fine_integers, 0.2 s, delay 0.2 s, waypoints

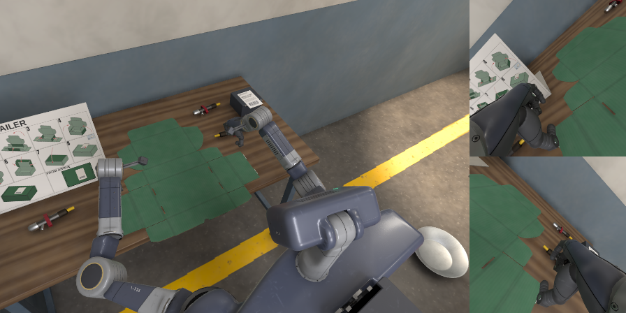R 652 -301 106, 0 0 -100, 100 -3 0, 29, tips 16 16 107, 16 78 108, 6 43 74, -10 40 66, -22 39 60. L 709 173 104, 0 0 -100, -99 17 0, 30, tips 16 -16 107, 16 -78 108, 6 -43 74, -10 -40 66, -22 -39 60. Base. Camera -49 333 1085, 48 -45 -75, -60 -79 9
65160,-30054,10552,22546,21869,-26,2942,1577,1604,10726,1601,7764,10763,619,4328,7434,-988,4010,6585,-2155,3881,5952,70888,17324,10426,-20226,24026,-6,2953,1575,-1602,10726,1600,-7773,10760,620,-4338,7426,-988,-4011,6584,-2155,-3882,5952,0,0,0

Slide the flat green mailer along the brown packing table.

65102,-30093,6727,22549,21874,-30,2961,1568,1584,10726,1611,7759,10758,622,4308,7445,-1019,4018,6502,-2075,3881,5965,70864,17318,6547,-20195,24025,-19,2971,1567,-1583,10726,1611,-7767,10755,623,-4318,7435,-1020,-4019,6500,-2076,-3882,5964,2,-4,1
